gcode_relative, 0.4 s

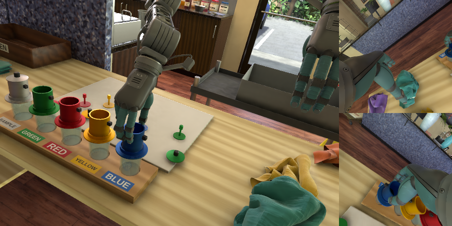R 672 -91 143, 0 -1 -100, 100 3 -1, 44, tips 15 16 124, 24 75 126, 7 75 125, -11 43 56. L 596 207 323, 0 0 -100, -100 0 0, 96, tips 15 12 123, 21 -106 124, 4 -106 125, -13 -107 122. Camera 1085 153 471, -81 -32 -49, -44 88 15

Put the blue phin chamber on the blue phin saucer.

T1 G91 G1 X-0.1 Y0.2 Z-1.7 A0.0 B0.0 C0.0 S28.9
T1 M100 (thumb) -0.9 -6.5 1.0
T1 M100 (index) 0.9 3.8 1.1
T1 M100 (middle) 0.1 3.8 1.0
